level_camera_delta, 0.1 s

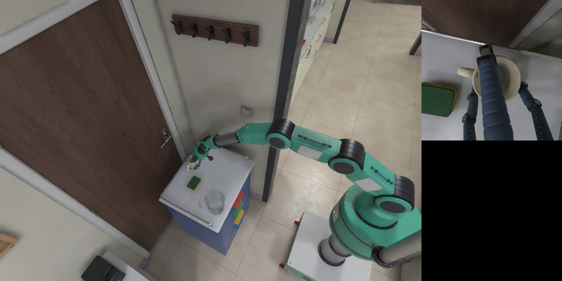R -299 1364 903, -50 86 12, -35 -33 87, 88. Camera 2333, -9 78 62, 99 12 0

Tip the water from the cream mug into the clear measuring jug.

R500478500500500500490
